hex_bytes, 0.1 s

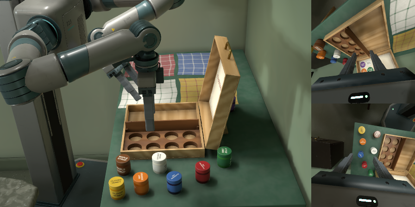R -51 672 1010, 0 100 0, 1 0 100, 80. L -99 786 1353, 55 80 -23, 37 1 93, 53. Base. Camera 1751, -3 52 85, 100 5 0

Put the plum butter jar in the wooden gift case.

7FB8018018008008006007A68877FD88A7E58A18BE800800800
